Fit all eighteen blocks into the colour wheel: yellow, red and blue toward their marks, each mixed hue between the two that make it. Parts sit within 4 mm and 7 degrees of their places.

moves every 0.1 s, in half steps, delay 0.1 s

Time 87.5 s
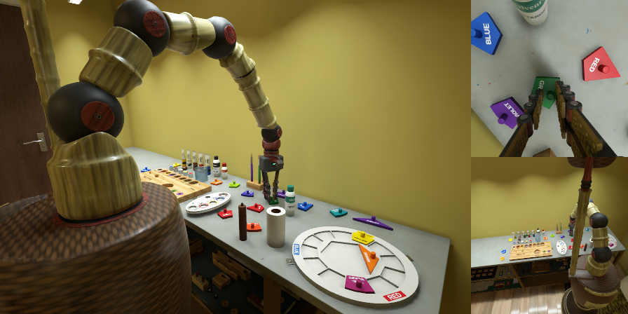C514 R538603489500600500405500469018e488459435

hold
hold
R498496498
R500482496
R506462496500502500500
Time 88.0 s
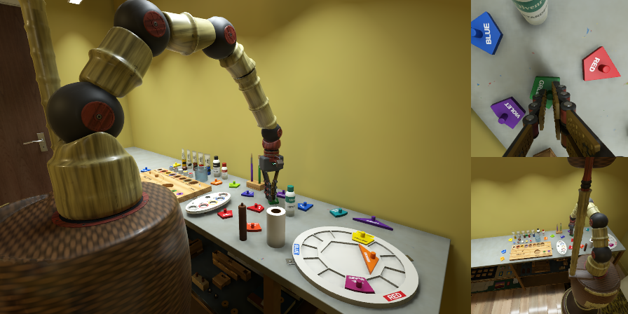C514 R538603489500600500405500470009e488459435

R523438489500512500500
R547426479500522500500
R578440465500534500500
R599470448500546502500
R608492429500554500500
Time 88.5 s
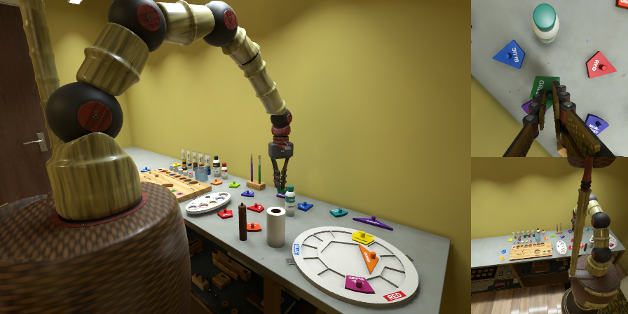C514 R549588483500600500401500487009e490452429

R607500415500556500500
R592498398500556498500
R573500383498556498500
R548498371498558498500
R528500364498558498500
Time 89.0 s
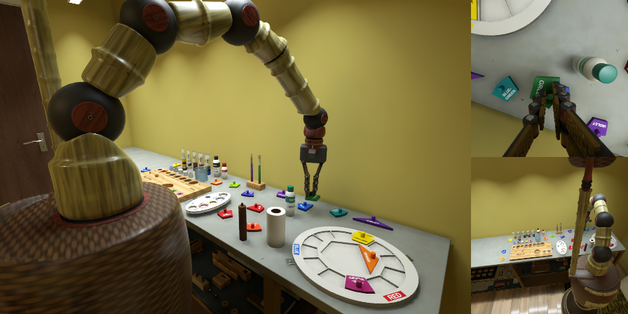C514 R572588462499600501405499532009e503454417

R503502362498558498500
R488502365498554500500
R477516379498548500500
R476530401498540500500
R480544435498528500500
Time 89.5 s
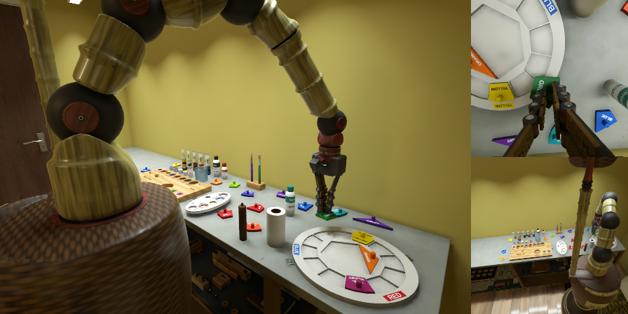C514 R572590426500600500435500576009e504447400

R488544465500516500500
R493530484
R496512494
hold
R498500498500500500500
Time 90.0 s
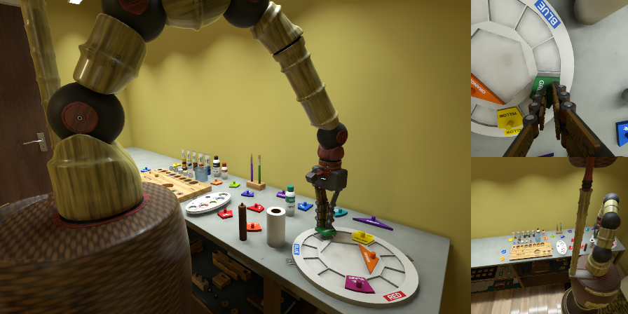C514 R570597419500600500443500582009e506449396

hold
R500502498
R496510498
R494516496502500498500
R494520496
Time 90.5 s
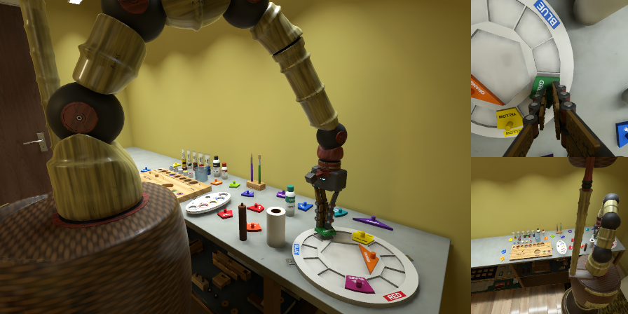C514 R570598420500600500443500582009e506449396

R498518496
R500516498
R500514498
R500508498
hold
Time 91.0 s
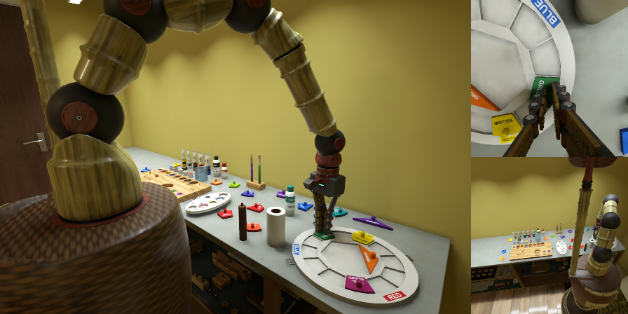C514 R569602419501600501443500582009e507452397

hold
hold
hold
R498500498
hold
hold
hold
R500500496500500500510
R500500496500500500506
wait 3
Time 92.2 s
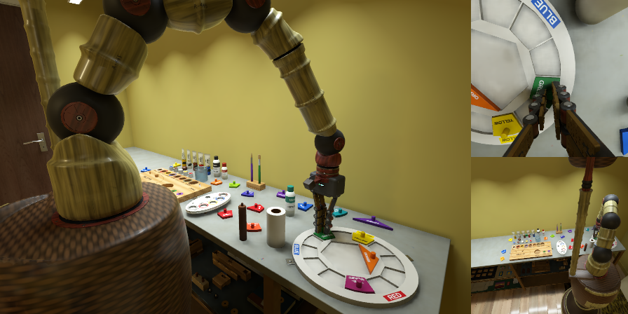C514 R569601419501600501443500582009e507452397

hold
R498492498500498500509
R496474500
R484456507500490500500
R465442516500476500500
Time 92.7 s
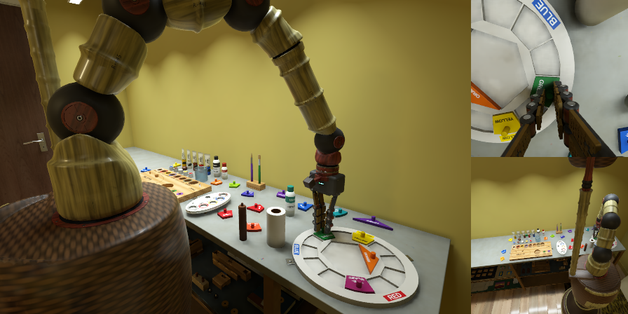C514 R569599420501600500442500582015e506450397

R436450530500456500500
R409472544500436500500
R389494555500422502500
R381502559498416502500
R382500561500414502500
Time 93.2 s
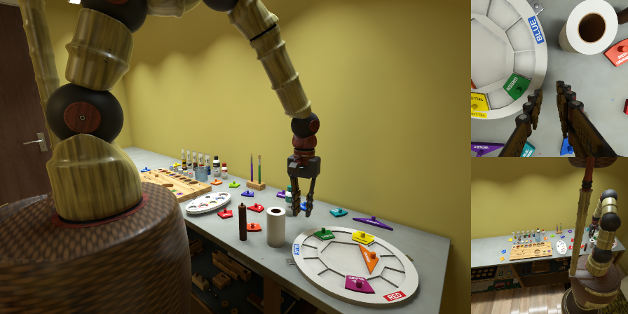C514 R551590429501600500413501549024e493439401

R377502560500414502500
R377500560500414502500
R375502560500414504500
R378502562500412504500
R380502562500412504500
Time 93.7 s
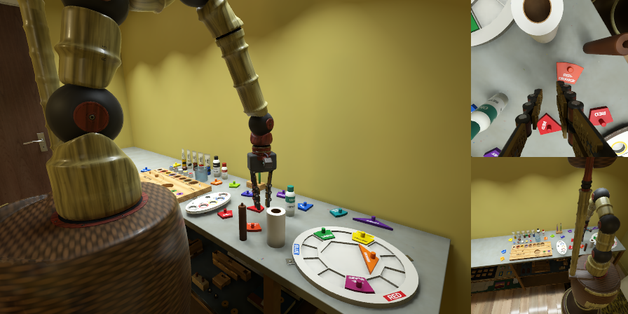C514 R520590446501600499403501475024e477433410

R385508557502418502500
R395516553502426502500
R416528539502442502500
R446538527502460504500
R471536514502478504500
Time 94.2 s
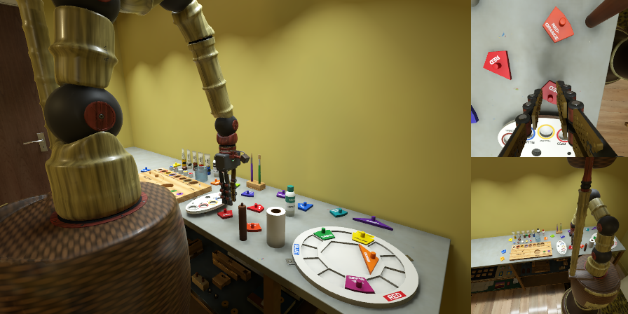C514 R492592460501600499440500420024e463432420

hold
hold
hold
R498500498500500500500
R500502498
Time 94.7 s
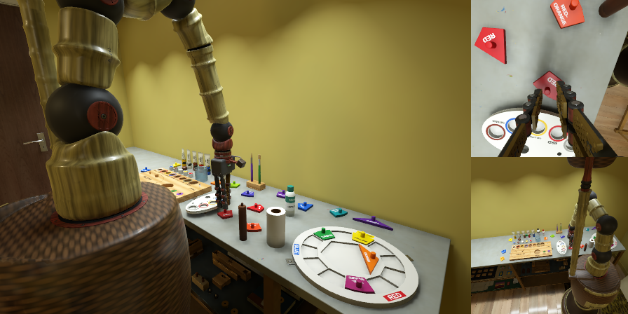C514 R489597462500600500449500414024e463435423

hold
R500510500
R500522506
R498532506
R498532504
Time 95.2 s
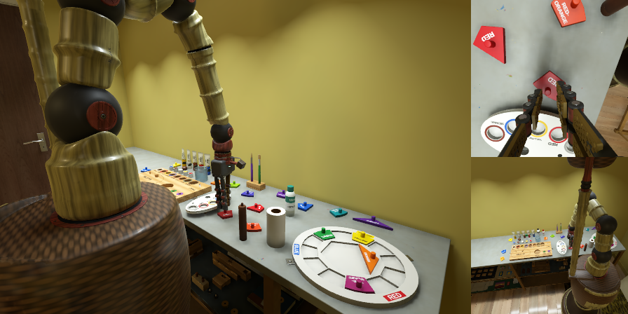C514 R489598463500600500449500414024e464437425

R498524498502500500476
R500512498
hold
hold
hold
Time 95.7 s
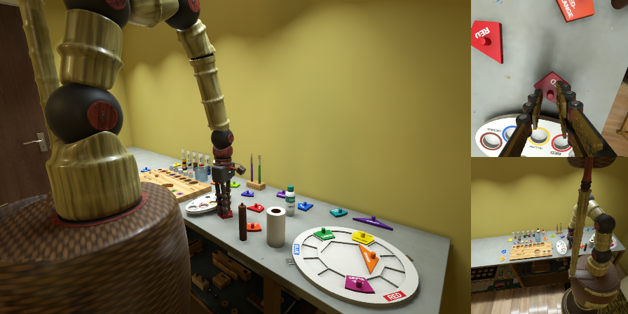C514 R489604464500600500449500414023e465441427

hold
hold
hold
R500492498
R500474498
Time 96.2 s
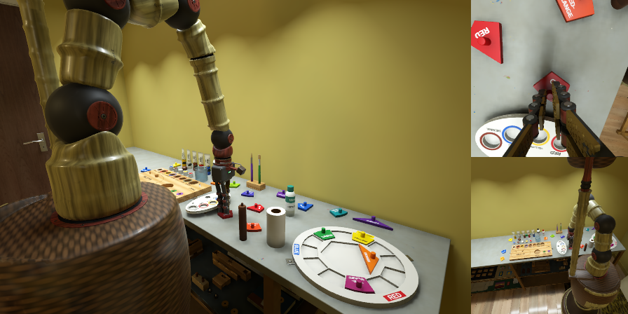C514 R489604464500600500449500414009e465441427

R505448492500506500500
R517424481500516500500
R536410462500534500500
R556404440498554500500
R575408421498572500500
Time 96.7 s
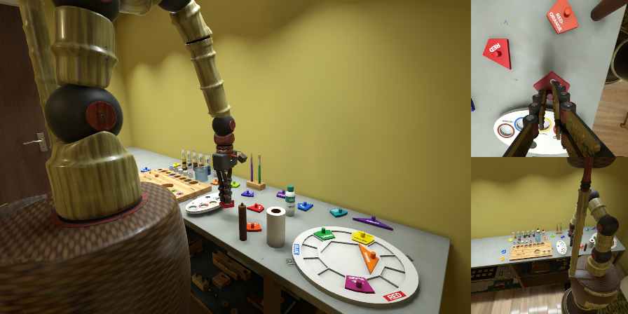C514 R492589460500600501439501421009e462430418

R589414408498584500500
R592434402498590500500
R594462400496592500500
R594488400496592500500
R594500400496592498500
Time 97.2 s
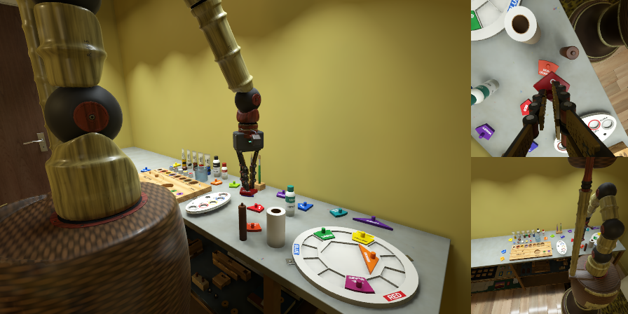C514 R513570438499600501402500480009e464419398

R594502398498592498500
R594502398498592498500
R594502398498594498500
R596502400496594498500
R596502400498592498500
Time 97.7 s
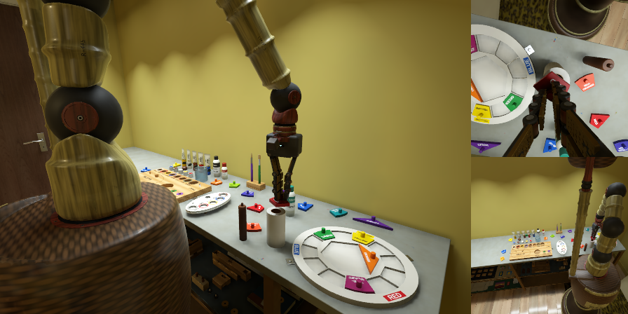C514 R535570415499600501414499551009e476421387

R596504398498592498500
R594510398498592498500
R594520398498592500500
R594542400498592498500
R596568400498592498500
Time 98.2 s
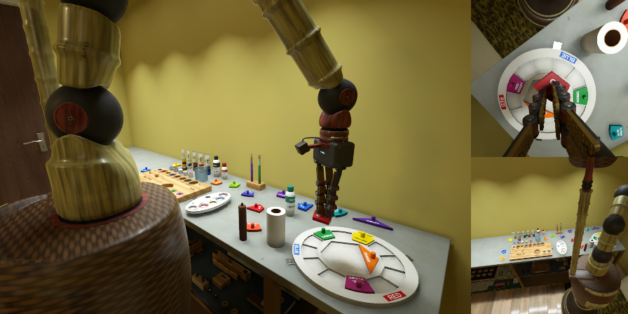C514 R561571388499600501486499599009e490427377

R586592407498586498500
R573600419498574498500
R552590439498554498500
R532568462498534496500
R515542481498516496500
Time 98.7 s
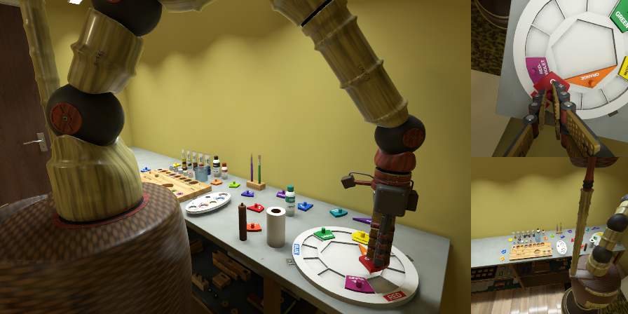C514 R580589368498600501548500588009e510447367

R504520494
R500506500500502498500
hold
hold
hold
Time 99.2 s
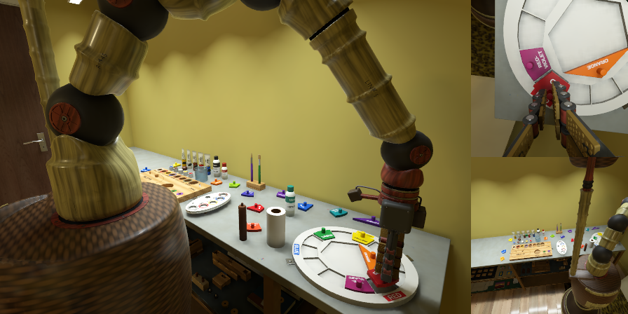C514 R584596364500600500557500582009e513451366

hold
R496502500
R496502502
hold
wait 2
R500508498
